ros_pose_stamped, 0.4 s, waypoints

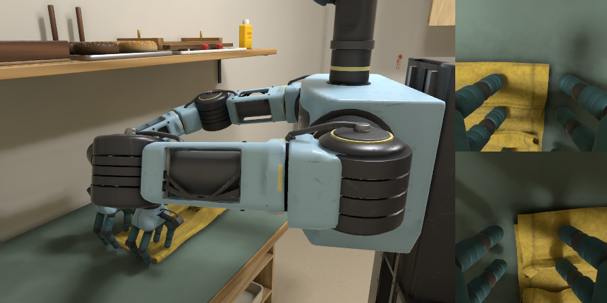R 563 -132 827, -8 -4 -100, -38 -92 6, 49, tips 19 -33 131, 19 32 131, -19 32 131, -19 -33 131. L 459 -89 827, 8 -11 -99, 38 92 -7, 49, tips 18 33 131, 19 -33 131, -19 -33 131, -19 33 131. Base. Camera 152 588 1315, 16 -93 -32, -99 -17 -1
right_pose: {position: {x: 0.5627, y: -0.1319, z: 0.8273}, orientation: {x: 0.980, y: -0.194, z: -0.033, w: 0.026}}
right_gripper: {position: 0.0491}
right_thumb: {thumb_x: 0.0189, thumb_y: -0.0329, thumb_z: 0.1313}
right_index: {index_x: 0.0186, index_y: 0.0325, index_z: 0.1313}
right_middle: {middle_x: -0.0186, middle_y: 0.0323, middle_z: 0.1308}
right_ring: {ring_x: -0.0186, ring_y: -0.0328, ring_z: 0.1307}
left_pose: {position: {x: 0.4586, y: -0.0895, z: 0.8273}, orientation: {x: 0.191, y: 0.979, z: -0.047, w: 0.052}}
left_gripper: {position: 0.0490}
left_thumb: {thumb_x: 0.0183, thumb_y: 0.0325, thumb_z: 0.1309}
left_index: {index_x: 0.0186, index_y: -0.0327, index_z: 0.1309}
left_middle: {middle_x: -0.0186, middle_y: -0.0326, middle_z: 0.1310}
left_ring: {ring_x: -0.0186, ring_y: 0.0329, ring_z: 0.1313}
base: {forward: 0.0000, left: 0.0000, turn_left: 0.000}

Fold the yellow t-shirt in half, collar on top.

right_pose: {position: {x: 0.5623, y: -0.1320, z: 0.8182}, orientation: {x: 0.980, y: -0.194, z: -0.033, w: 0.026}}
right_gripper: {position: 0.0496}
right_thumb: {thumb_x: 0.0189, thumb_y: -0.0331, thumb_z: 0.1313}
right_index: {index_x: 0.0186, index_y: 0.0325, index_z: 0.1310}
right_middle: {middle_x: -0.0186, middle_y: 0.0327, middle_z: 0.1308}
right_ring: {ring_x: -0.0186, ring_y: -0.0331, ring_z: 0.1308}
left_pose: {position: {x: 0.4586, y: -0.0891, z: 0.8187}, orientation: {x: 0.191, y: 0.980, z: -0.041, w: 0.037}}
left_gripper: {position: 0.0492}
left_thumb: {thumb_x: 0.0183, thumb_y: 0.0327, thumb_z: 0.1310}
left_index: {index_x: 0.0186, index_y: -0.0327, index_z: 0.1310}
left_ring: {ring_x: -0.0186, ring_y: 0.0332, ring_z: 0.1313}
